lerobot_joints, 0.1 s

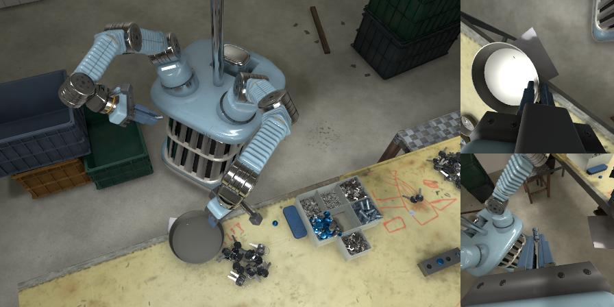R joints -32 45 -11 43 38 110 86, 471 85 127, -48 57 -67, 76 65 1, 11. L joints 35 36 51 50 -37 92 -107, 605 389 22, 19 -20 -96, -94 26 -24, 16. Torso joints 252. Camera 942 622 1028, -46 -26 -85, -51 86 1
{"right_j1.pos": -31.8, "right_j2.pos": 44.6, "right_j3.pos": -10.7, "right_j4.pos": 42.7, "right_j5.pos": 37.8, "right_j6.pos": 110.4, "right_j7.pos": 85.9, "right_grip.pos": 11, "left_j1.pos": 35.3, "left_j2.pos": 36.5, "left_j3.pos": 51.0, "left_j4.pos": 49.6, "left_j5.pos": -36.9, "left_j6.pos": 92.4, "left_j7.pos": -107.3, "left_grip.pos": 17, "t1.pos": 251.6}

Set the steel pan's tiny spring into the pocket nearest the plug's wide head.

{"right_j1.pos": -31.8, "right_j2.pos": 44.6, "right_j3.pos": -10.7, "right_j4.pos": 42.8, "right_j5.pos": 37.8, "right_j6.pos": 110.4, "right_j7.pos": 85.9, "right_grip.pos": 9, "left_j1.pos": 37.5, "left_j2.pos": 33.3, "left_j3.pos": 52.5, "left_j4.pos": 57.4, "left_j5.pos": -37.5, "left_j6.pos": 87.1, "left_j7.pos": -94.2, "left_grip.pos": 17, "t1.pos": 251.9}
